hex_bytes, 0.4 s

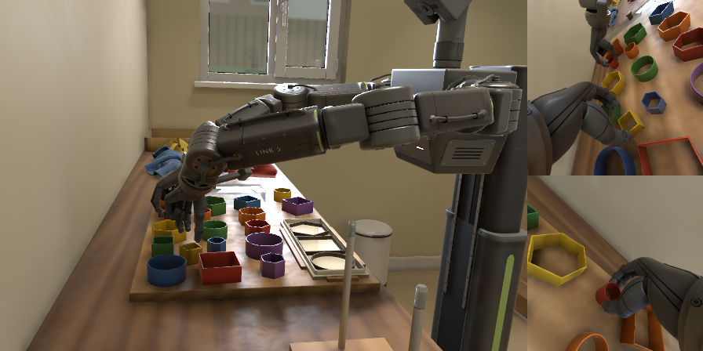R -214 337 1036, 0 100 0, -99 0 -16, 28, tips 13 19 104, 20 60 105, 5 59 105, -8 34 52, -18 33 47. L -131 307 822, 0 100 0, 55 0 -84, 47, tips 13 -10 105, 20 -69 106, 5 -70 105, -8 -33 55, -18 -33 50. Base. Camera 388, 1 22 97, 100 -4 0

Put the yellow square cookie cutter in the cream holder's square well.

8DB7046727FE7E378ED658008008008008008008008008008017FE7E97FD8017EA8008008008008008006A6800800800800800800800800800800800800800800800800800800
